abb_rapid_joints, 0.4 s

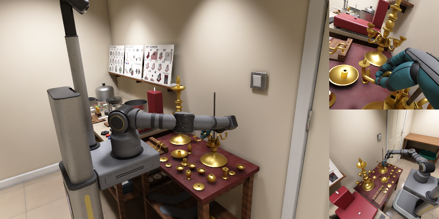R joints 52 90 72 63 -22 73 -66, 522 -2 158, -32 39 -86, 43 87 23, 0, tips 13 35 104, 19 44 104, 5 49 105. Torso joints 582. Base. Camera -271 -860 704, 51 80 -31, 83 -55 -6
MoveAbsJ [52.2,90.2,71.7,62.6,-22.2,73.3,-66.3], vmax, fine, tool0;
g_MoveTo 0.0;
Set_thumb [12.5,34.9,103.9];
Set_index [19.2,44.2,104.2];
Set_middle [4.5,48.7,104.9];
Set_torso [581.7];
Set_base [0.0,0.0,0.0];

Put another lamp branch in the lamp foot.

MoveAbsJ [52.5,90.3,71.5,63.0,-22.2,72.6,-66.2], vmax, fine, tool0;
Set_thumb [10.9,42.8,100.9];
Set_index [18.8,42.8,103.7];
Set_middle [4.5,43.0,102.3];
